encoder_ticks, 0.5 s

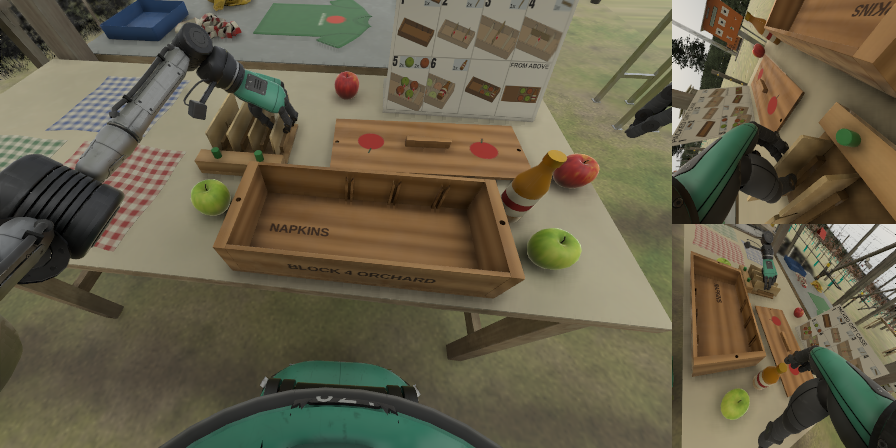R joints 75 109 -51 117 123 -69 -31, 378 -385 255, 1 0 -100, 75 66 1, 96, tips 15 -12 123, 21 106 124, 4 106 125, -13 107 122, -28 104 102. L joints 68 26 -41 54 82 -75 -90, 672 174 62, 37 -2 -93, 7 100 0, 20, tips 15 -29 124, 23 -65 125, 6 -65 125, -10 -40 66, -22 -39 59. Torso joints 233. Base. Head 3 49. Camera 135 4 451, 55 3 -83, 5 -100 -1
2899,3290,1467,3381,3447,1267,1694,96,15,-12,123,21,106,124,4,106,125,-13,107,122,-28,104,102,2827,2344,1584,2661,2987,1197,1019,20,15,-29,124,23,-65,125,6,-65,125,-10,-40,66,-22,-39,59,233,0,0,2048,2081,2601

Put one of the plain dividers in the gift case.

2899,3290,1467,3381,3447,1267,1695,96,15,-12,123,21,106,124,4,106,125,-13,107,122,-28,104,102,2826,2344,1584,2660,2987,1198,1018,10,15,-34,124,23,-60,125,6,-60,125,-10,-40,67,-21,-39,59,233,0,0,2048,2081,2601
